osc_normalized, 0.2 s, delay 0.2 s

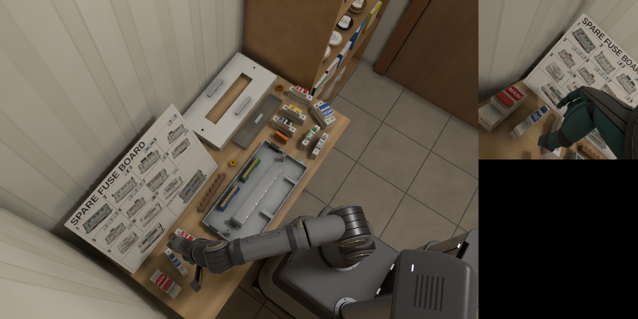R 433 335 105, 1 11 -99, 100 1 1, 38, tips 13 4 104, 13 74 106, 5 37 63. Base. Camera 221 409 1290, 19 -31 -93, -81 -58 3

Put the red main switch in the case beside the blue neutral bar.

[-0.006, 0.122, -0.002, 0.011, 0.004, -0.001, 0.05, 0.000, 0.000, 0.000, 0.000, 0.000, 0.000, 0.000, 0.000, 0.000, 0.000, 0.000, 0.000]
